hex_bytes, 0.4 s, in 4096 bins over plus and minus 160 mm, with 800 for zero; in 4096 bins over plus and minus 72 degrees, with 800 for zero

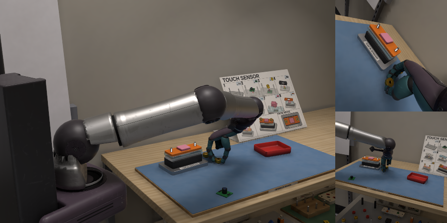R 180 541 1316, 0 100 0, -83 0 55, 20, tips 16 30 124, 24 64 125, 6 65 125, -10 43 56, -22 42 51. Base. Camera 571, 0 26 96, 100 1 0

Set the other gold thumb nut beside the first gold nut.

7FA816800800800800F257FA7C681A80D81C8087FC81B818800800800800800800800800800
